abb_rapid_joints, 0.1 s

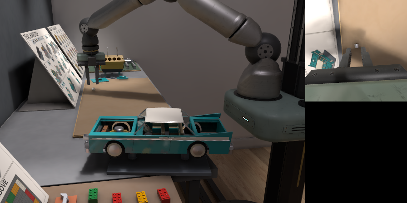R joints 22 52 -7 67 3 60 56, 630 -294 52, 0 -5 -100, -99 -11 1, 25. Torso joints 458. Base. Camera 581 886 323, -17 -94 -30, -98 17 0
MoveAbsJ [21.7,51.7,-7.1,67.3,3.4,60.1,56.0], vmax, fine, tool0;
g_MoveTo 25.0;
Set_torso [457.6];
Set_base [0.0,0.0,0.0];

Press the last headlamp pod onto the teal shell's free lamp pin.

MoveAbsJ [21.8,51.6,-7.0,67.4,3.4,59.9,55.7], vmax, fine, tool0;
